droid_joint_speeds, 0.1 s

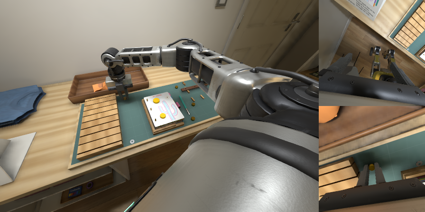R joints 82 33 -89 75 -95 85 69, 536 -190 40, 1 0 -100, -45 -90 0, 17. L joints 157 56 -115 111 135 -108 54, 299 248 363, 0 0 -100, 0 -100 0, 110. Torso joints 355. Base. Head -41 48. Camera 100 -53 427, 51 -45 -74, -66 -75 0

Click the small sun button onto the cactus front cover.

[0.34, 0.10, 0.16, 0.15, 0.20, 0.41, 0.04, 1.00, -0.01, -0.01, 0.00, -0.01, 0.00, 0.00, 0.00, 0.00, 0.000, 0.000, 0.000, 0.00, 0.00, 0.00]
